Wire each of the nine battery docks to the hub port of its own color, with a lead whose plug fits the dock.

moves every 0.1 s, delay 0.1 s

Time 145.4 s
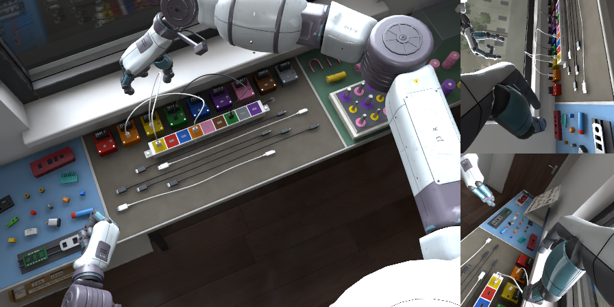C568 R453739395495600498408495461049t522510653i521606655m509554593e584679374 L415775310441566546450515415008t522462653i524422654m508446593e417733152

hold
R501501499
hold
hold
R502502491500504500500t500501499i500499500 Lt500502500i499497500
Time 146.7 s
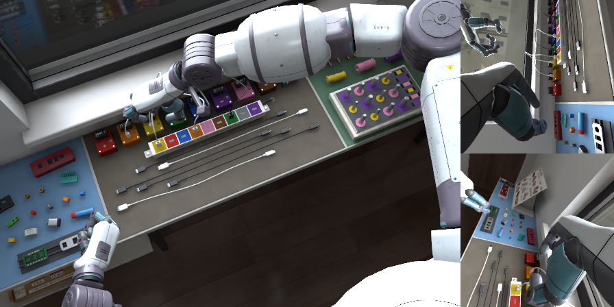C568 R459746371495600499400495498024t524527633i525588635m509554593e596659373 L415775310441566546450515415013t521466653i523418654m508445593e417733152

R507515470498517499500i500495500e504513503
R505518474499518499500t500505500i500495500e504529505
R503521478499518500500t500502500i500499500
R500523483499519500500t501498499i501496499m500500499
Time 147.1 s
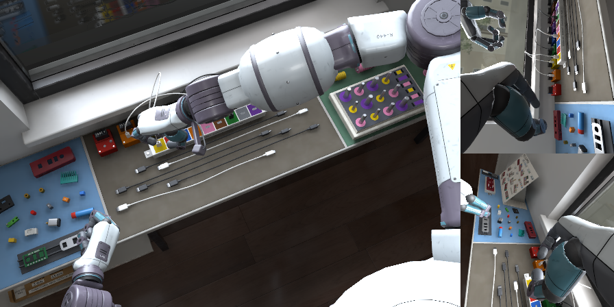C568 R462752358496600498402496522011t524535633i526579635m509554593e597661374 L415775310441566546450515415013t521466653i523418654m508445593e417733152

R498528487499519500500t500497500i500499500m500500501
R496531491500519500500t500502500i500498500m500500501e484532501
R495534494500518499500e481531499
R493536496499518499500t500504500e479533498
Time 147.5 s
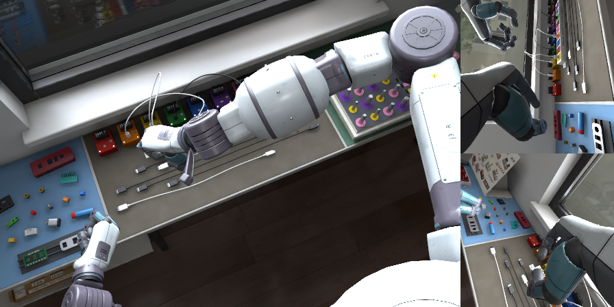C568 R462763352495600498412496548010t524535633i526577635m509554593e593675375 L415775310441566546450515415013t521466653i523418654m508445593e417733152

R493537498499519499500t500500499i500499500e478534497
R493538499500519499500t501504498i501495498m500500497e477534495
R493537499500518500500t500501500i500501500m500501500e477533493
R493537498500518500500i500501500e477532492
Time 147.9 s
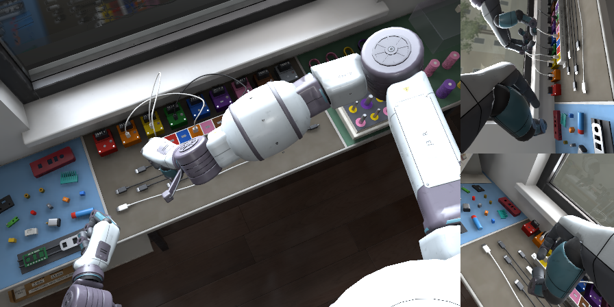C568 R459779351495600498429498570006t524538632i527575635m509554593e584689373 L415775310441566546450515415013t521466653i523418654m508445593e417733152

R494538497500518499500t499501501e476534490
R494537498500519499500i500501501e475533489
R493537499500519499500t500501500e476532487
R494540498499517499500e477533486
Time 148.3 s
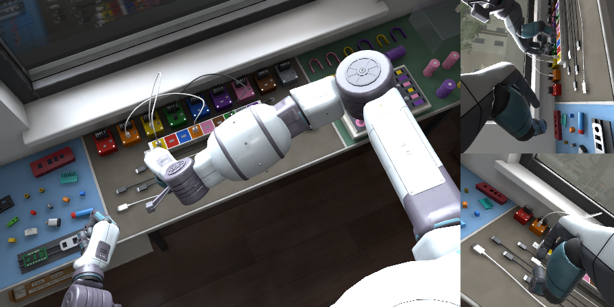C568 R456794351495600498450499587005t524540633i527576635m509555593e575703369 L415775311441566546450515415013t521466653i523418654m508445593e417733152

R495540498500515499500e480531485
R497538499500510499500e485527486
R498531499500505500500e491520490
R499520500
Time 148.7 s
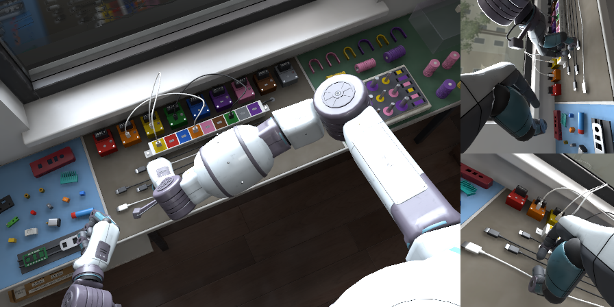C568 R454811350496600498470501595005t524540633i527576636m509555593e567716363 L415775310441566546450515415013t521466653i523418654m508445593e417733152

R501510500
hold
hold
hold
